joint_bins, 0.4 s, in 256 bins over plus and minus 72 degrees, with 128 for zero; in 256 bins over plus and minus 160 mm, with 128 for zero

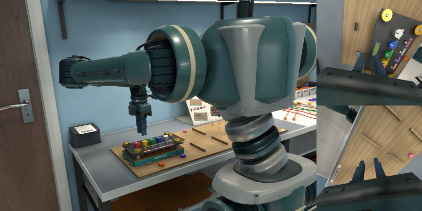R joints 61 60 -70 126 -104 94 106, 356 -230 124, 0 0 -100, 68 73 0, 27. L joints 86 34 -101 100 85 -77 -22, 449 127 95, 0 0 -100, -100 -3 0, 27. Torso joints 417. Base. Camera -488 539 448, 86 -45 -24, -48 -88 -6

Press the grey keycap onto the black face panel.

128 128 128 128 128 128 128 63 122 128 126 112 126 134 103 62 129 128 128 128
